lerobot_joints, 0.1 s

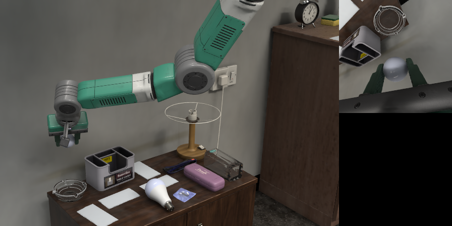R joints -3 27 -55 63 -12 -71 -101, 520 245 620, 53 -19 -83, 34 94 0, 45. Torso joints 133. Base. Camera -744 820 1269, 74 -56 -38, -60 -80 1
{"j1.pos": -2.5, "j2.pos": 26.9, "j3.pos": -55.0, "j4.pos": 63.1, "j5.pos": -11.9, "j6.pos": -70.5, "j7.pos": -101.0, "grip.pos": 41, "t1.pos": 133.3, "forward.pos": 0.0, "left.pos": 0.0, "turn_left.pos": 0.0}

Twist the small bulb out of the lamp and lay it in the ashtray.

{"j1.pos": -2.2, "j2.pos": 26.7, "j3.pos": -55.1, "j4.pos": 63.6, "j5.pos": -11.9, "j6.pos": -70.7, "j7.pos": -101.2, "grip.pos": 32, "t1.pos": 109.7, "forward.pos": 0.0, "left.pos": 0.0, "turn_left.pos": 0.0}
